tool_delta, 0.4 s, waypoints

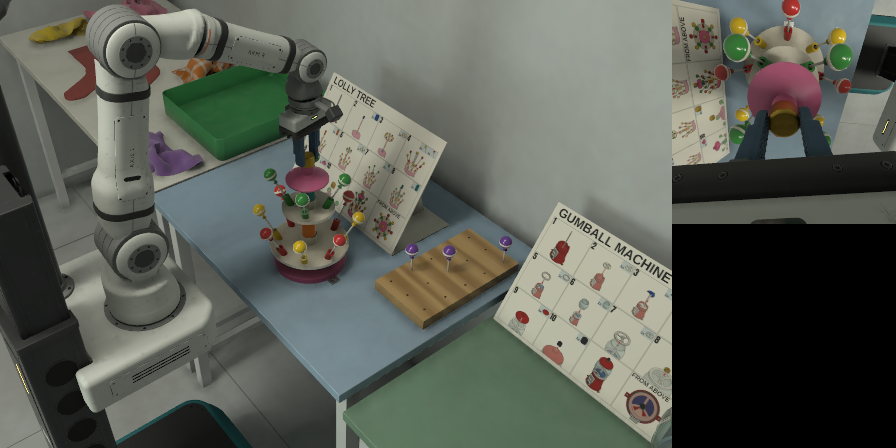R -62 897 1314, 0 100 0, -67 0 -75, 31. Base. Camera 1191, 0 64 77, 100 0 0

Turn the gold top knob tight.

R501501500500501600488 B500500500
